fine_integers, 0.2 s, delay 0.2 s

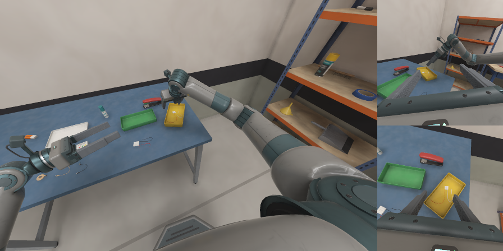R 739 -106 998, 54 9 -84, 16 -99 0, 86. L 518 167 1102, 47 -88 -7, -82 -46 33, 128. Camera 131 -23 1463, 65 -21 -73, -30 -95 0
73904,-10600,99849,-29597,-2422,-8826,8577,51788,16650,110237,16894,-6567,12803,12800

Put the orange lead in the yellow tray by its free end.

73586,-10694,100647,-29608,-2426,-8811,12787,51820,16641,110233,16904,-6578,12810,12800
